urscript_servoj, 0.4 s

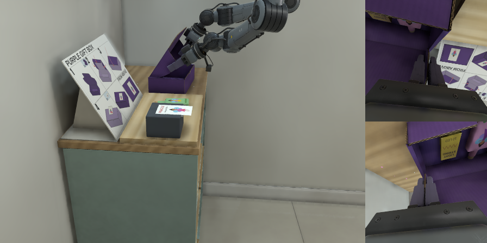R joints -1 -2 -30 84 19 -50 2, 492 -34 131, 55 12 -83, -17 99 3, 7. L joints -4 18 -51 85 50 -28 27, 448 178 122, 81 18 -55, -22 97 -1, 14. Torso joints 728. Base. Camera -179 1496 542, 36 -83 -42, -92 -40 1
servoj([-0.0136, -0.0413, -0.5272, 1.4600, 0.3273, -0.8664, 0.0418]) # right
rq_move(237) # right
servoj([-0.0776, 0.3159, -0.8870, 1.4876, 0.8755, -0.4942, 0.4684]) # left
rq_move(218) # left
set_torso([0.728])
set_base([0.000, 0.000, 0.0000])

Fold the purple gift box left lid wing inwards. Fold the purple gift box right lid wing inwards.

servoj([-0.0664, -0.0182, -0.5357, 1.4362, 0.3129, -0.6646, 0.0730]) # right
rq_move(255) # right
servoj([-0.0558, 0.1959, -0.9348, 1.1364, 1.0356, -0.0549, 0.5984]) # left
rq_move(219) # left
